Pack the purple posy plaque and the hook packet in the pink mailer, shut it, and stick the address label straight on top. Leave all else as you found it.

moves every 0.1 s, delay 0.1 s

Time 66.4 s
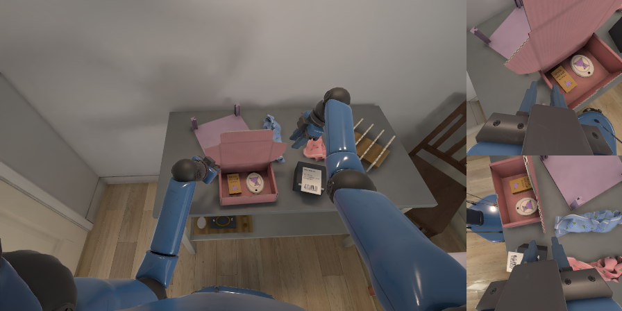C554 R560674391462592498491499600030e571616313 L483683367527580553573519434030e454653259

R501499502499499499500 L485490501498518505500
L486490503497518504500
L486491505497518504500
L486491507496517505500
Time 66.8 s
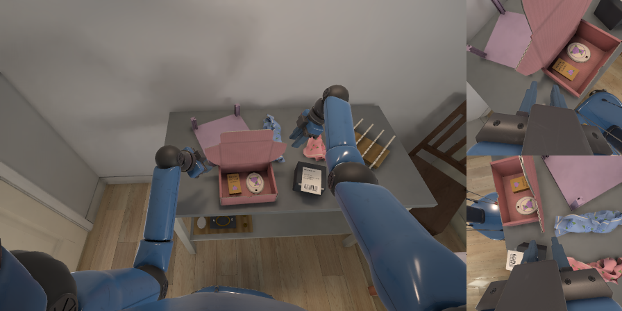C554 R561674391463593496490500600030e571614314 L475679369535585540548521414030e453652267

R500499500 L487491509494517504500
L489492513493516504500
L490493517492516504500
L492494521490515503500
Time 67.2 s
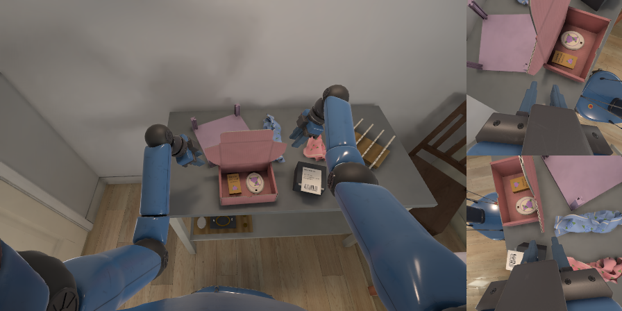C554 R561673391463593497490500600030e571614314 L471676374538589523526514405030e451647284

L493494523489513503500
L495495519491510502500
R500500500 L497496512494507501500
L498497505497504501500
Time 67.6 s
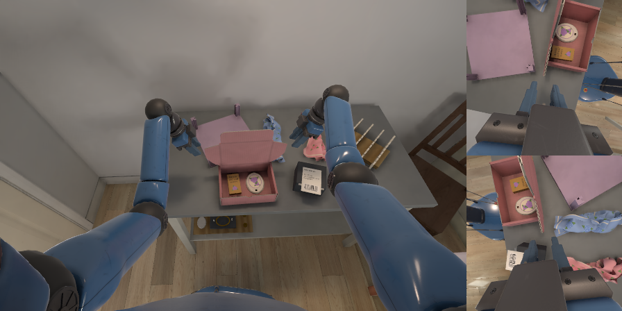C554 R561674391463593496490500600030e571614314 L468674382538592505510501401030e450638301

L499498501499501501500
hold
hold
hold
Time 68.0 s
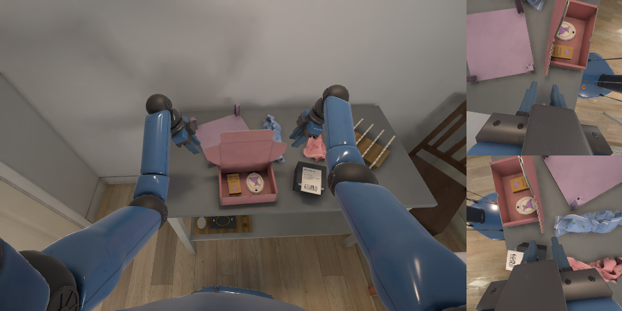C554 R561673391463593497490500600030e571614315 L468673383537593503509500400030e450637303

hold
hold
hold
R501499500
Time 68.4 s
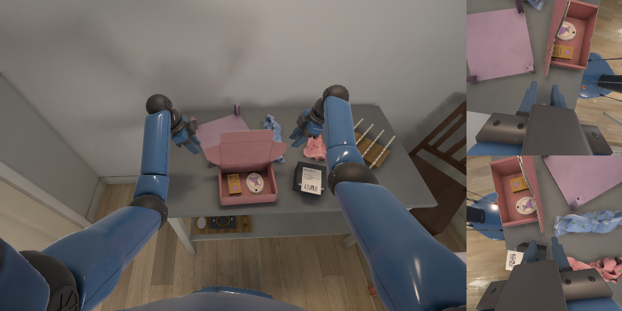C554 R561673391463593496490500600030e571614314 L468674382537593503509500400030e450637302

hold
hold
hold
R495504499 L506502501
R489507498 L512505502
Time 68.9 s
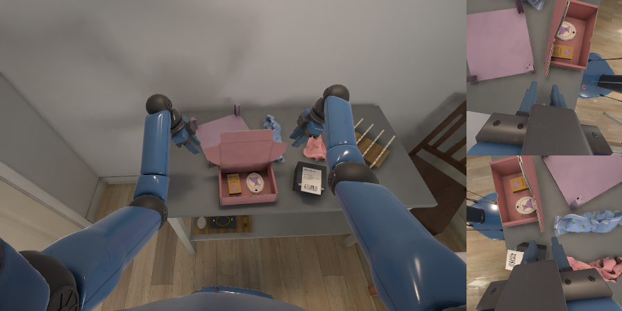C554 R560674391463593496490500600030e571614315 L469674383537593503509500400030e450637303

R482510498 L519509502
R479511499 L522512502
R481510498 L519510501
R488506499 L512506500
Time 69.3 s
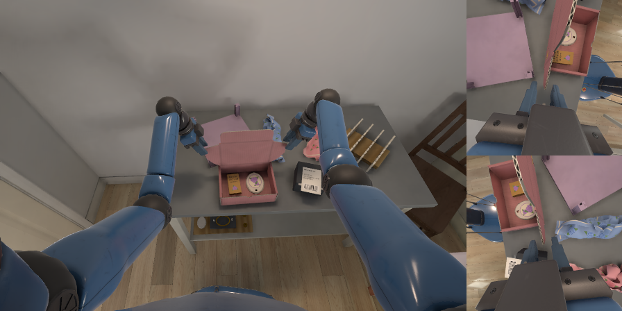C554 R552679391463593496490500600030e567616313 L478678384537593503509500400030e454637303

R494502499 L506502500
R498500499
hold
R500499500500500500470 L500500500500500500470
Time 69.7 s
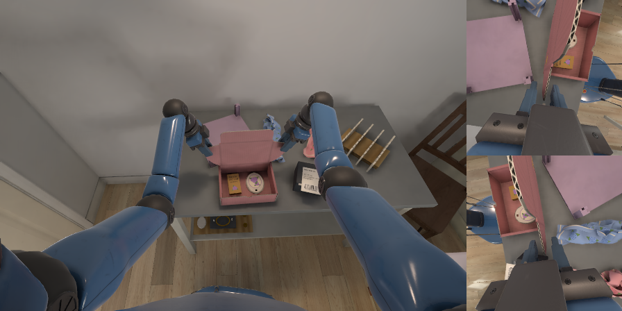C554 R551679390463593496490500600030e566617313 L479679384537593503509500400030e454637303

L500500500
hold
hold
hold
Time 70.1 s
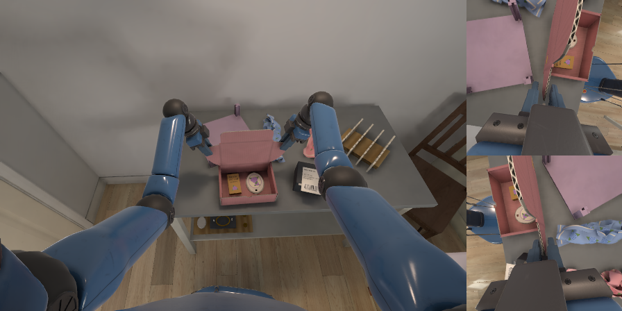C554 R551679390463593496490500600002e566617313 L479679384537593503509500400004e454637303

hold
hold
hold
R500500499500503500500 L500499499500497500500
R500500497500507500500 L500499497500493500500
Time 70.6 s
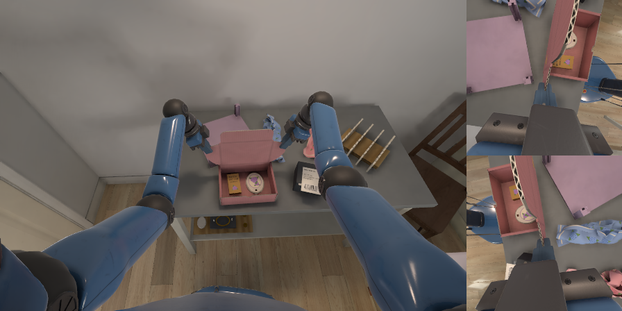C554 R551679390463593497492500600002e566617313 L479679384537593504511500401002e454637302

R500500495501511500500 L501499495501489500500
R500500493501515500500 L502500493501485500500
R500500492501517501500 L502500492501483500500
R499500492501518501500 L502500492501482500500
